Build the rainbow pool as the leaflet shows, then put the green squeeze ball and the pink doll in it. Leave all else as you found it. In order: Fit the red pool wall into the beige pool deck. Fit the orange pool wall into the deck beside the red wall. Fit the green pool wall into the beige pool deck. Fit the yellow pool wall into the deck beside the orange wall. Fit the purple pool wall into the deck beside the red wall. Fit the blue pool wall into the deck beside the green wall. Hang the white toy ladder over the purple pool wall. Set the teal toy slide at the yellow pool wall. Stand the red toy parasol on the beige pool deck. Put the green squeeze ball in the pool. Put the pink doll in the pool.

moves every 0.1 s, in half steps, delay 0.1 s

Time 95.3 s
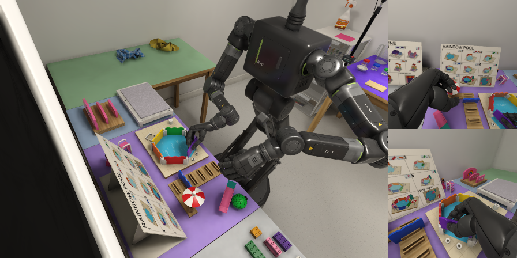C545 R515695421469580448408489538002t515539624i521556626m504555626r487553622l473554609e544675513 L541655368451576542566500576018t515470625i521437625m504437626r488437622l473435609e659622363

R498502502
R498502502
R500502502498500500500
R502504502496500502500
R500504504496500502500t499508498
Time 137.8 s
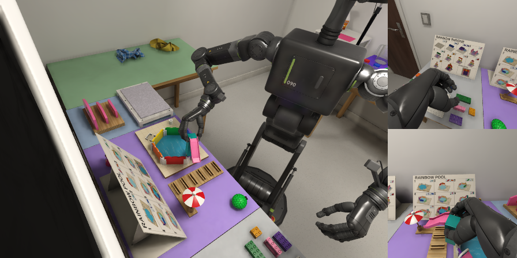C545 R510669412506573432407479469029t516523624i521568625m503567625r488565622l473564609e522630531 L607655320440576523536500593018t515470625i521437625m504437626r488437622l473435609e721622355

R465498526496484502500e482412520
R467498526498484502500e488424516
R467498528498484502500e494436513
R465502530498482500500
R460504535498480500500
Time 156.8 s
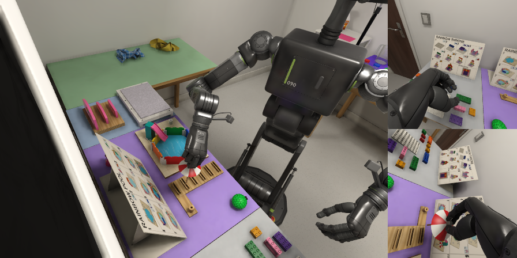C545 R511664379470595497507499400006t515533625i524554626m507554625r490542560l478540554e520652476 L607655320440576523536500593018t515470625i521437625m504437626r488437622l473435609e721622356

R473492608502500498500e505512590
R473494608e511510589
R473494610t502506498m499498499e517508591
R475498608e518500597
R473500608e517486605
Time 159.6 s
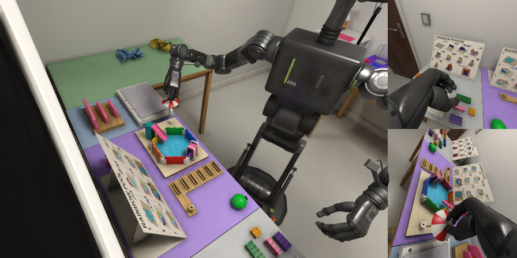C545 R487672480473596498507500400006t515533624i524555626m506554625r490542560l478540554e556655539 L607655320440576523536500593018t515470625i521437625m504437626r488437622l473435609e720622356

hold
hold
hold
R500500498500500498500i499496499m500499500
R500504496499502494500
R500508496499502492500
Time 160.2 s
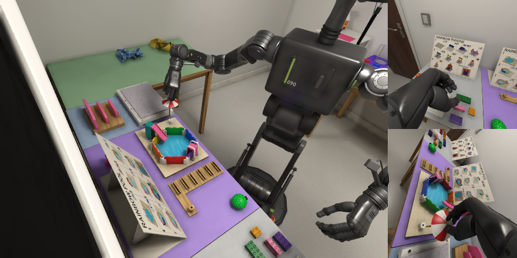C545 R487672479474597498507499400006t515533624i524555626m506554625r490542560l478540554e555655539 L607655320440576523536500593018t515470625i521437625m504437626r488437622l473435609e720622356

R500508496499500492500
R500510496499500494500
R500510498500500496500
R500510498
R500510498
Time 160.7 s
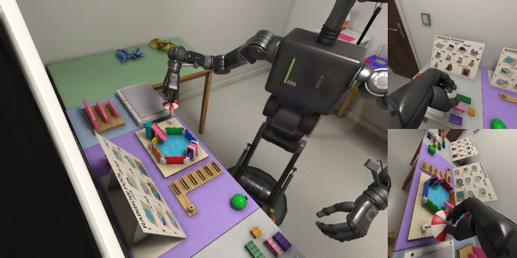C545 R487675479479598497507498400006t515533624i524554626m506554625r490542560l478540554e554655539 L607655320440576523536500593018t515470625i521437625m504437626r488437622l473435609e720622356

R500510498
R500510500
R500510500
R500510500
R500510498
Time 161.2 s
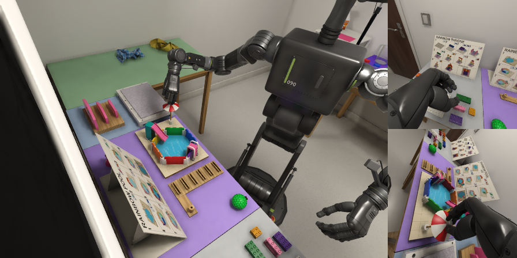C545 R487678479479598497507498400006t515533624i524554626m506554625r490542560l478540554e555656538 L607655320440576523536500593018t515470625i521437625m504437626r488437622l473435609e720622356

R500510498
R500510498
R500510498
R500510500
R500510500
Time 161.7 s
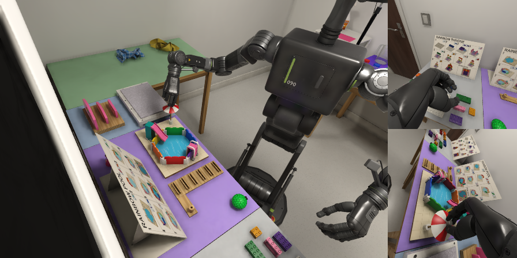C545 R487681479479598497507498400006t515533624i524554626m506554625r490542560l478540554e556657538 L607655320440576523536500593018t515470625i521437625m504437626r488437622l473435609e720622356

R500512498
R500512498
R500508498
R500498498
R498498500
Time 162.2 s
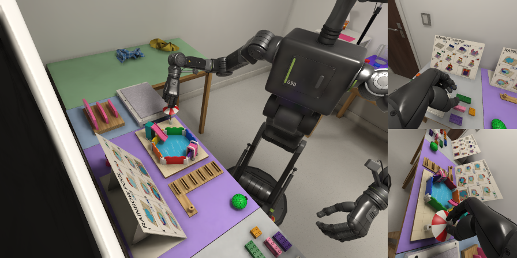C545 R487683478479598497507498400006t515533624i524554626m506554625r490542560l478540554e557657538 L607655320440576523536500593018t515470625i521437625m504437626r488437622l473435609e720622356

hold
hold
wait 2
Rt500505499
Rt500502500i500498500m500499500
Rt500499500i500501500m500501500
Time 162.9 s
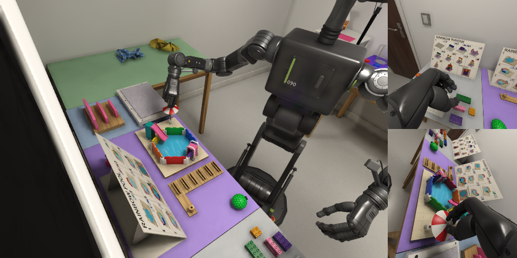C545 R487683479479598497507498400006t515533624i524554626m506554625r490542560l478540554e557657538 L607655320440576523536500593018t515470625i521437625m504437626r488437622l473435609e720622356

hold
Rt500498500i500502500m500502500
Rt500498500i500503500m500503500
Rt500496500i500504500m500504500
Rt500491500i499513499m500512500r500500502l500500502
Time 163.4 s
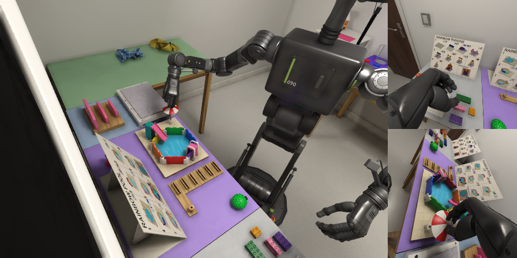C545 R487683479479598497507498400011t515530624i524557626m506557625r490542560l478540554e557657538 L607655320440576523536500593018t515470625i521437625m504437626r488437622l473435609e720622356

Rt501493500
Rt501497500r500500503
Rt500501500i500503500l500500502
Rr500500502
Rt500501500i501499500r500500502l500500502
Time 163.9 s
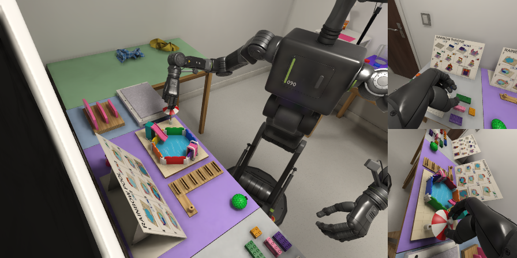C545 R487683479479598497507498400029t515525625i523569625m506568626r490542563l478540557e557657538 L607655320440576523536500593018t515470625i521437625m504437626r488437622l473435609e720622356

R502486500
R506466499r500499501
R522444499r500499501l501499501
R540432501
R553430502
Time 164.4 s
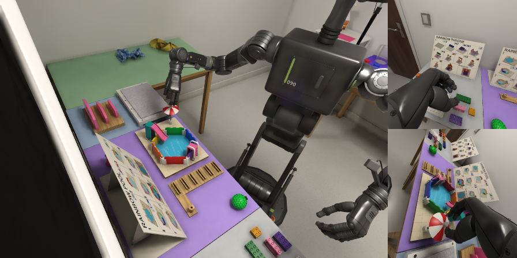C545 R491673479478598497507498400028t515525624i524568625m506568626r490541565l479540559e557655540 L607655320440576523536500593018t515470625i521437625m504437626r488437622l473435609e720622356

R557432501l500500501
R546446500
R532462500
R516478500
hold
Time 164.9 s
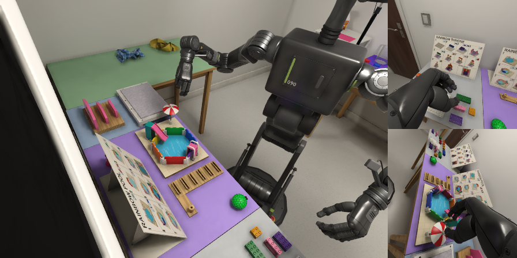C545 R502660480478598497506498400028t515525624i524568625m506568626r490540566l478539560e560654542 L607655320440576523536500593018t515470625i521437625m504437626r488437622l473435609e720622356

hold
hold
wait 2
R499498492498498500500
R500494482494496501500
R502490468488492501500e494498499
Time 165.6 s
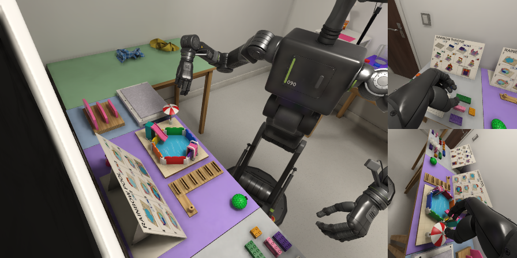C545 R502660479479598496507497400028t515525624i524568625m506568626r490540566l478539560e559654542 L607655320440576523536500593018t515470625i521437625m504437626r488437622l473435609e720622356

R504484451480488502500e492494503
R505476439472486503500e490494501
R507468429466484502500e488496497
R510460420460482501500e484494498
R514452414455482497500e484494500
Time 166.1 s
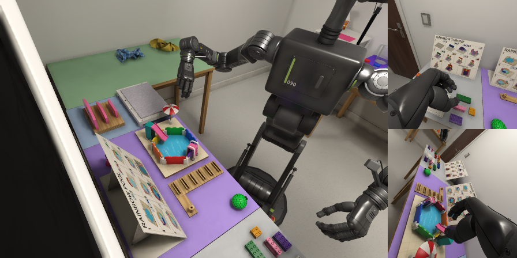C545 R504654463479593471520475405028t515525624i524568625m506568626r490540566l478540560e556652542 L607655320440576523536500593018t515470625i521437625m504437626r488437622l473435609e720622356

R516444413451486496500e482492498
R516434413447490492500e481492496
R512428418444494487500e481492496
R505422423441498481500e477490495
R494424432443506477500e477490495
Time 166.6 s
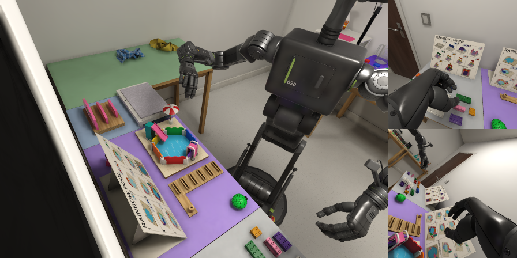C545 R508636439489571431524434429028t515525624i524568625m506568626r490540566l478540560e550649541 L607655320440576523536500593018t515470625i521437625m504437626r488437622l473435609e720622356

R481430442448512470500e477490495
R466440450453520463500e475488495
R451456460461526458500e477488495
R440474467468532454500e477486495
R432494474478534448500e477484495
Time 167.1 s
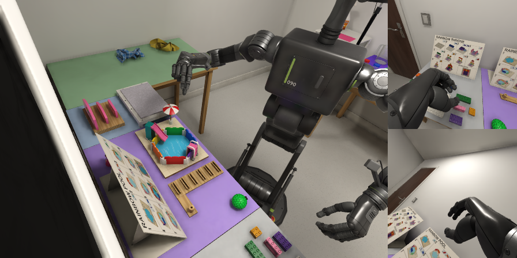C545 R500620425493539408490408461028t515525624i524568625m506568626r490540566l478540560e543645540 L607655320440576523536500593018t515470625i521437625m504437626r488437622l473435609e720622356

R429518481487536443500e477484495
R430538486497536440500
R438556491507534439500
R451568496511532440500e479480496
R466578502517530441500e483484496
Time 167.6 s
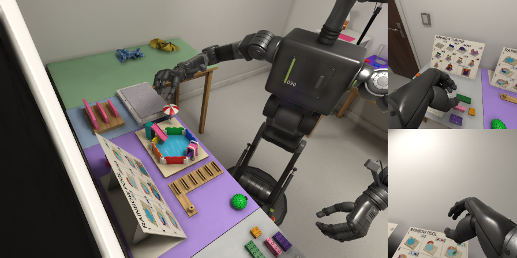C545 R483629421485541410436427477028t515525624i524568625m506568626r490540566l478540560e537640539 L607655320440576523536500593018t515470625i521437625m504437626r488437622l473435609e720622356

R483584506521526443500e484484498
R497584508524520447500e481480496
R507580511526516450500e484482498
R516572512525512457500e486484498
R522564513524508463500e488484497
